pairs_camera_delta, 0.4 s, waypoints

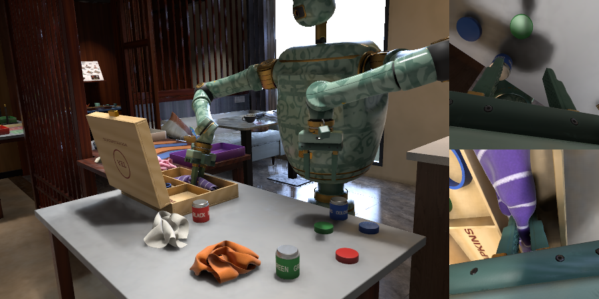R -108 126 1406, -19 98 0, 75 14 65, 15. L 262 70 1024, 4 98 20, -93 -3 37, 59. Base. Camera 437, -5 -98 -21

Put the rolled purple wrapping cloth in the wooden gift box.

R: position x=+0 y=-1 z=+0 rotation rx=+0.8 ry=+0.2 rz=-1.1 grip=-10 | L: position x=+0 y=+0 z=+0 | base forward=+0 left=+0 turn_left=+0.0
